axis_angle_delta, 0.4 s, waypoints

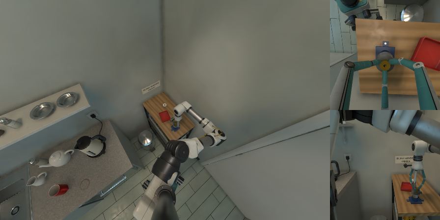R 171 -552 105, 0 0 -100, 66 -75 0, 24, tips 0 -18 200, 16 9 200, -17 9 199. Base. Camera 6 -71 1198, 28 -44 -85, -85 -53 0

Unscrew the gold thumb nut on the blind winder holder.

position: -0.1 -0.1 0.1; rotation: -0.27 0.16 0.95 0.4; gripper: 3.0; thumb: 0.0 -0.4 0.0; index: 0.3 0.2 0.0; middle: -0.3 0.2 0.0
base: 0.0 0.0 0.0
